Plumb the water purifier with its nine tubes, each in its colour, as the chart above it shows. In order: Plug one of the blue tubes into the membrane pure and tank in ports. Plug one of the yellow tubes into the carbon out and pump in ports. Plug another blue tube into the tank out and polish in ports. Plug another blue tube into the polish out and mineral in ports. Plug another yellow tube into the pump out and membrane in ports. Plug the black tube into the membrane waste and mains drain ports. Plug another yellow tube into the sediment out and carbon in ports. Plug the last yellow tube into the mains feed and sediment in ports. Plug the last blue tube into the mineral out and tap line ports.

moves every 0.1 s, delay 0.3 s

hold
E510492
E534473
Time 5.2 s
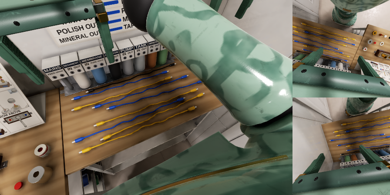C556 R557546348500600499410500457110e502521313 L470541294500600500410500456110e411485252 E474556

E562451
E579437
E575441
E550460
hold
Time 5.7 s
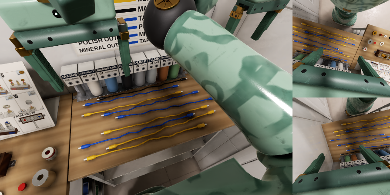C547 R578549333500600499403500475110e518524309 L482544296500600500403500475110e416487267 E485547

L500500499
hold
R500499499
L500499500
hold
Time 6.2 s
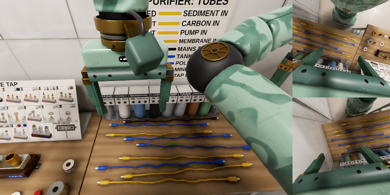C539 R594552317500600499400500492110e531527304 L494547297500600500400500492110e423490279 E495539

B500501499
B498509494
B496521486
B495533478
B494539475
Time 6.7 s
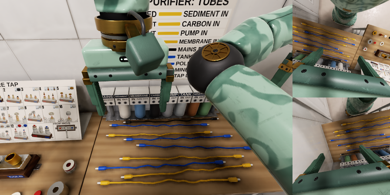C539 R594552317500600499400500492110e530527303 L494547297499600500400499492110e423490279 E495539

B494538475
B496529480
B498516489
hold
hold
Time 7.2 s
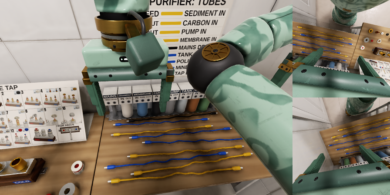C539 R595551317500600499400500492110e532527304 L494546297500600500400500492110e424490280 E495539

hold
hold
hold
hold
R505500506501497496460 L496504509504501501460
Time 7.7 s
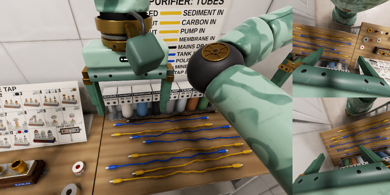C539 R595552317500600499400500492110e531527304 L494547297500600500400500492110e424490280 E495539

R510500514502494492460 L490508519508503502460
R514500521503492488460 L485512529511505503460
R516499526504490486460 L483513535513506504460
R516498527505489484463 L483512537515506505460
R514495527505489484500 L483511537515506505460
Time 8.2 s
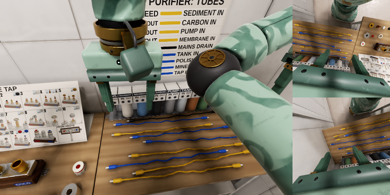C539 R598552322510600502402510485059e533532305 L490550304497600509400498496070e422492281 E495539

R512493527505489484500 L484509537515507504460
R510491527506490484500 L483508537515507504488
R507489526506490484500 L484506537515507505500
R504487526506489484500 L484505536515507505500e489518507
R500485526506489484500 L485504535515507505500e489519507
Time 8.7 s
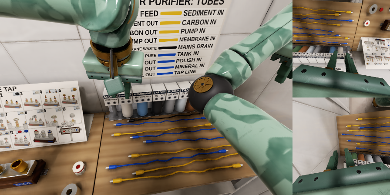C539 R605549336535592514413538470022e538547308 L482555323492594534401490506022e416499284 E495539

R496484526506489485500 L485503534515507506500e489518506
R492483525506489485500 L485502532515507506500
R489482524506488485500 L485500530515507506500
R485481523506488485500 L486499528515506506500
R482480523507488486500 L486499526515506506500
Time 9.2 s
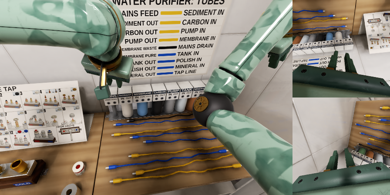C539 R605541350555577532434563460022e543558307 L474558342490581558404477515022e411508287 E495539

R478480522507488486500 L488498524514507507500
R475480521507487486500 L488497522514508507500
R472479520507487486500 L490496520514508507500
R470479519507487487500 L490496518514507507500
R468478518508488487500 L493495516513508507500
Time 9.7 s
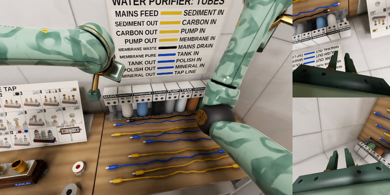C539 R595531362564557552462582457022e547565306 L467557355490563577409462519022e405516288 E495539

R467478516509488487500 L494495514513509507500
R466479515509488487500 L496494513513509506500
R466479513509488487500 L497494512512509506500
R466479512509488487500 L500493510512510506500
R467480511510488487500 L502494509511511506500
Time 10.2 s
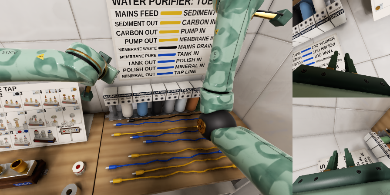C539 R578520372561533572492593464022e548569305 L463555364496542590418447521022e399523287 E495539

R468481510510488487500 L504494508510512506500
R469481509510488487500 L505495508510513505500
R470483508511489488500 L507495507509514505500
R472485507511489488500 L507496507508514505500e491504494
R474486506511489487500 L508497506507515504500e494501495
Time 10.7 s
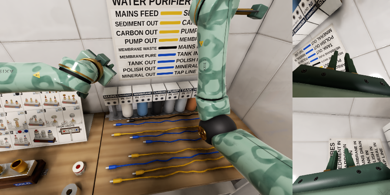C539 R561509377549506587520596482022e550572304 L465552369512525596429434526022e394528285 E495539

R475487505511489487500 L509497505506515503500e492502494
R476489504511489488500 L510497504504516504500
R476491504511489488500 L509499503503516504500
R478492503512489488500e521508497 L508499502503516504500
R478493501512489487500 L508499500503516504500
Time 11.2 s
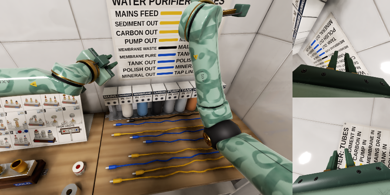C539 R546502381531480593542591506022e555577303 L469551372535516592443426535022e390529282 E495539

R479493500511489487500 L507499499502516504500
R478494499511489487500 L506500497501516504500
R479496498511490487500 L504500495501516504500
R479497496511490486500 L503501494501516504500
R479497495510491486500 L502500492501516505500
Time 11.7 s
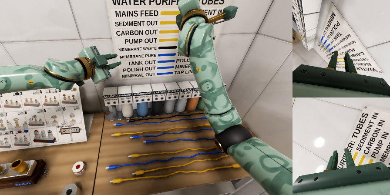C539 R534499381506457590557575532022e564580301 L473551373559516579460421546022e388529280 E495539

R479499495510491486500 L501500491501516505500
R480500495510491485500 L499500489500516505500
R480502495510492485500 L497501487500516505500
R482503495510493484500 L496499486500516504500
R482504495510493484500 L495499485501516504500
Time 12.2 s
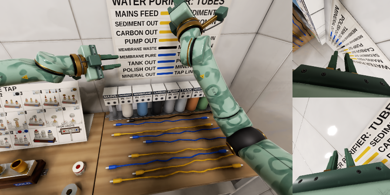C539 R523498379479443579566551554022e573581300 L474552369577521560481417553022e387528279 E495539

R483505495510494484500e522487501 L493498484501516505500
R485506495509495484500 L492498483501516505500
R486508496509495483500 L492498481501516505500
R487509496508495482500 L491497481502516505500
R488511497508496482500 L490497481503516505500
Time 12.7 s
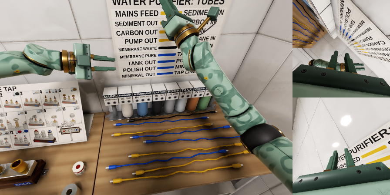C539 R513501377455440566570521568022e582576300 L470552361589528537504416554022e386526278 E495539

R490512497508496483500 L490497480503516505500
R490513497508496483500 L490497479504516505500
R492514497508496482500e508491500 L489496479504516505500
R494515497508496482500e508491500 L489496479505516505500
R495517498507496482500e508490500 L490497480505515505500
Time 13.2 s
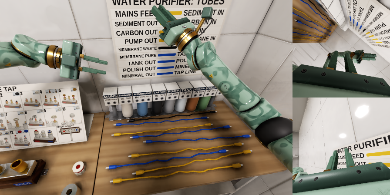C539 R506508375433449553567489574022e589570300 L465551351593535512526415546022e386525277 E495539

R497517498506496482500 L491498481506515505500
R498518498506496482500 L492498481506515504500
R501519498505496482500 L492498481506515504500
R501519497504495481500 L493499482507515505500
R504519496503495481500 L494500483507515505500
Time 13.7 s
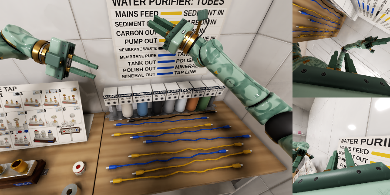C539 R504517375416467543553459574022e593565300 L459550341590542491543414528022e386523277 E495539

R504520495503495481500 L495501484507515505500
R505521495501496481500 L495502485507515505500
R505521494500496481500 L496503486507514506500
R506522491498495481500 L497504487507514506500
R506522489497495481500 L497505488507514507500
